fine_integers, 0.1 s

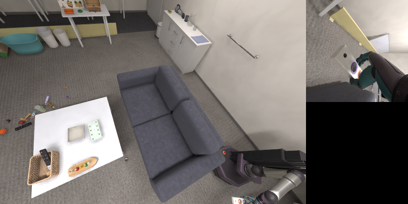R 479 -258 704, 13 -52 -84, 91 41 -11, 46, tips 16 16 124, 24 77 125, 7 77 125, -10 43 56, -22 42 51. Base. Camera 702 -1347 1864, -48 -13 -87, -51 85 16
47865,-25768,70374,14172,22756,-5427,4580,1633,1641,12436,2374,7742,12508,686,7702,12486,-1019,4263,5596,-2180,4155,5087,0,0,0

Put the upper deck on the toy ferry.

47884,-25753,70391,14171,22752,-5424,3119,1873,5148,11425,2265,6325,12242,585,5708,11794,-1069,4218,5632,-2110,4074,5176,1855,455,-325
